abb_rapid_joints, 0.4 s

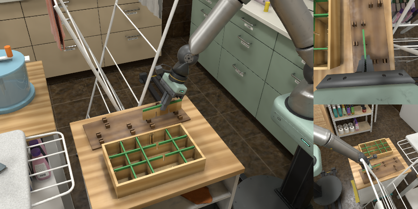R joints 50 34 27 114 -5 13 -29, 544 -222 63, 43 2 -90, 5 -100 0, 3. Torso joints 526. Camera 916 617 787, -30 -73 -61, -93 38 0
MoveAbsJ [50.5,34.4,26.6,113.9,-4.8,12.8,-29.1], vmax, fine, tool0;
g_MoveTo 3.1;
Set_torso [525.8];

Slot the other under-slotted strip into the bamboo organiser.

MoveAbsJ [42.0,26.3,20.8,113.2,-2.5,18.1,-17.3], vmax, fine, tool0;
g_MoveTo 0.1;
